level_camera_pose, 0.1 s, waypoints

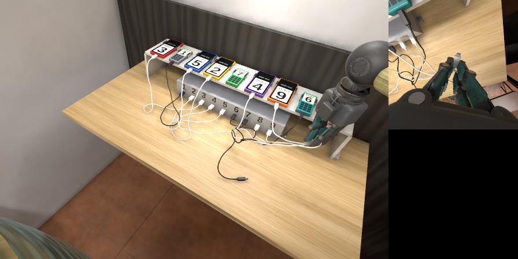R 368 442 394, -1 100 0, 35 0 -94, 11. Camera 1427, 4 73 68, 100 -6 0
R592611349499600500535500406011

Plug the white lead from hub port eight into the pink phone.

R596611349500600500553500415006
